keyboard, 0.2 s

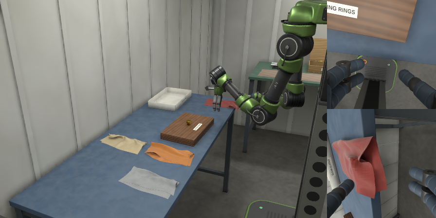R 575 821 2063, -73 62 28, 58 78 -22, 79, tips 0 -49 145, 12 48 146, -12 47 146. L 325 689 1718, 0 100 -1, 38 1 92, 49, tips 0 34 145, 12 -33 146, -12 -33 146. Base. Camera 1690, 0 38 93, 100 1 0

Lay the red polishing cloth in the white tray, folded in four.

R> a12 f2 w5
